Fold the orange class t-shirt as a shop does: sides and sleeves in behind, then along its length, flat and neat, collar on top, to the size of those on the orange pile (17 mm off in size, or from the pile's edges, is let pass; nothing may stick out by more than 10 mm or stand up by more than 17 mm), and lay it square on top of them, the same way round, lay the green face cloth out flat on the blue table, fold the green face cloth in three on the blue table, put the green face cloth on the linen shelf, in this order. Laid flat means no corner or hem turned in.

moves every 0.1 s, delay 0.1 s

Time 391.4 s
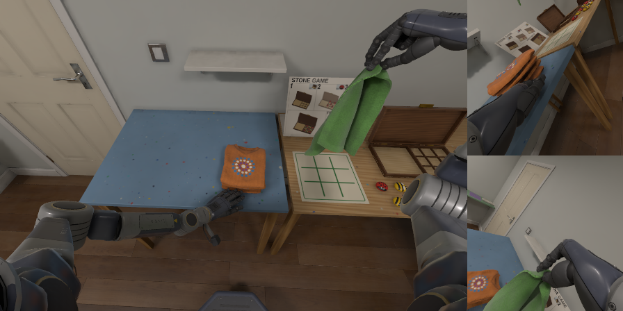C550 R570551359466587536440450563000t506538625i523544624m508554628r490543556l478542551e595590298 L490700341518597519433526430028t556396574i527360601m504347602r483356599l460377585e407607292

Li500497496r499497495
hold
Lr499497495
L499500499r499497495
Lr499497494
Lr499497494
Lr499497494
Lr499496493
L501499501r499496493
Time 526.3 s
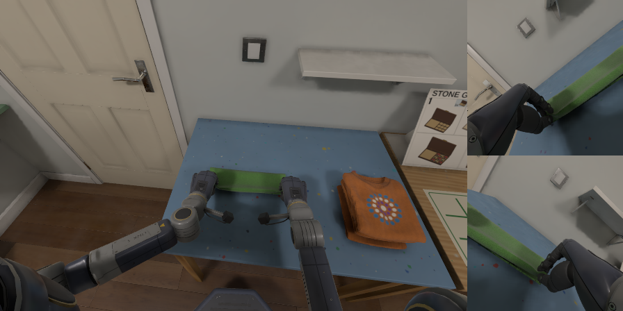C550 R541658347502587550504450587000t514533624i522547624m507549625r490543556l478542551e543632221 L478658352508587549487549414000t516463625i525448626m506448625r490457556l478458551e403621264

Li496512495
R500500500t503516495i500497499m499498498r500499502l500499501 L500500500t500485494i497506497m500503497r500501501l500501501
R501500501t502505498i502510502m500508500r500499503l501499503 L501499502t499498498i499495499m500494499r500501503l501502505
R501500502t501496500i502517502m500515501r500498508l501498507 L501499503t499508499i499488500m500488500r500502508
Rt501494500i501517501m500515501r500499505l500498505 L501500502t499510500i499488499m500488501r500502507l501502507
R500500501i500515499l500499502 L501499502t499511501i499490499r500501505
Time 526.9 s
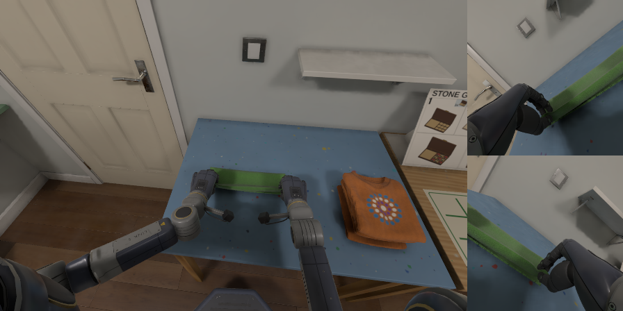C550 R541658348502587550504450587010t515533624i523557627m507560625r490541561l479540555e544632222 L478658353507587549487549414010t515465623i524440626m506439624r490459561l479460556e403621265

R501500502i500506498m500503500r500500502l500500502 L501498502t500505501i500496500m500497501r500501503l500501502
R501499502t500499500i500501499l501499502 L500499502t500501500i500499500r500500502l500500501
R501499501r500500502 L500499502
R500500500r500500502l500500502 Lt500499500i500501500
hold
